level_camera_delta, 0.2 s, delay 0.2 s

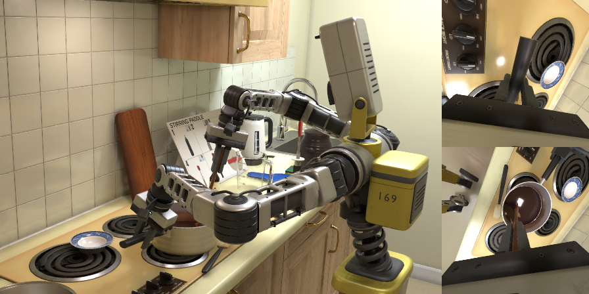R 6 427 1417, -23 97 -3, -95 -23 -19, 9. L -185 581 1248, -37 91 20, -77 -42 48, 23. Base. Camera 673, 1 25 97, 100 -4 0

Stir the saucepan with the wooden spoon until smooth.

R501502501501500496491 L499500499500499500494 B500500500
